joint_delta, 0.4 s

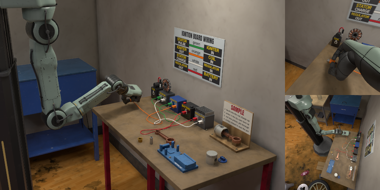R joints -22 -4 119 21 -66 9, 501 287 25, 1 47 -88, 93 32 18, 0, tips 22 43 128, 24 70 131, 8 54 75, -13 51 68. Torso joints 564. Base. Camera 217 -1505 734, 18 92 -35, 98 -19 0

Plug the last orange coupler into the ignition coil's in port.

R418465497312653758499t504520489i504480488m500500500r500500500 B500500500
